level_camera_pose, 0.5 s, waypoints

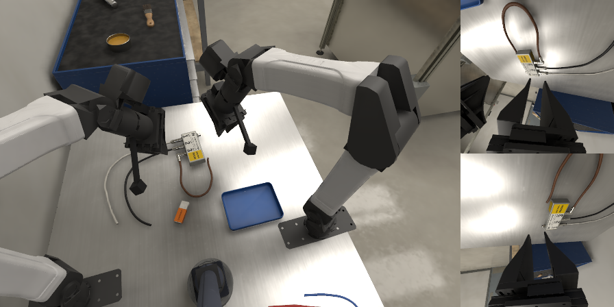R -19 514 444, -32 90 31, -81 -9 -58, 26. L -178 504 367, 22 85 48, -98 18 14, 24. Camera 636, 0 81 58, 100 0 0
R495628361468590531419491442026 L455626342522585548402518514024

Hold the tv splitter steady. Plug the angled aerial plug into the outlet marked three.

done
